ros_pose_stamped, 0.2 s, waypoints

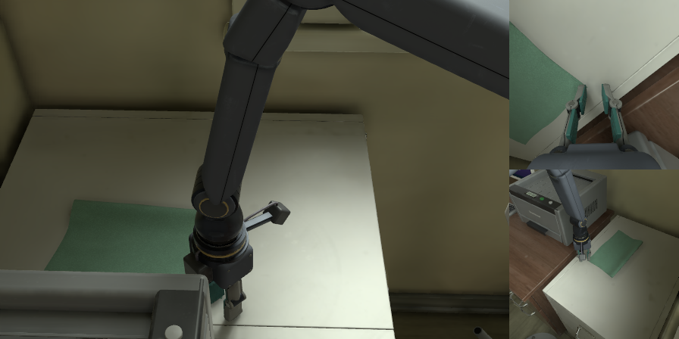R 493 -101 17, 1 0 -100, -68 73 -1, 26. Camera 435 347 739, 2 -70 -72, -100 -3 0
pose: {position: {x: 0.4927, y: -0.1012, z: 0.0166}, orientation: {x: -0.367, y: 0.930, z: -0.002, w: 0.003}}
gripper: {position: 0.0259}

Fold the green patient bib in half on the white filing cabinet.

pose: {position: {x: 0.4917, y: -0.1013, z: 0.0361}, orientation: {x: -0.367, y: 0.930, z: 0.000, w: -0.001}}
gripper: {position: 0.0439}
